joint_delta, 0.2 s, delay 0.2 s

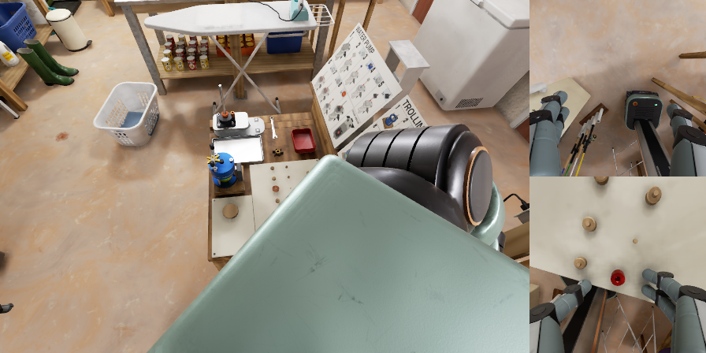R joints -40 27 108 22 -66 120, 185 -349 851, 0 0 -100, -37 -93 0, 67, tips 0 -44 145, 12 40 147, -12 40 147. L joints 30 15 84 14 -114 88, 552 336 1086, 0 0 -100, 0 -100 0, 126, tips 0 75 145, 12 -74 147, -12 -74 147. Torso joints 926. Base. Head -50 57. Camera 97 -54 1674, 35 -42 -84, -76 -64 0

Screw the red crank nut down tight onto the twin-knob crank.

R503496492498504495472t500514500i500485500m500485500 B500500500
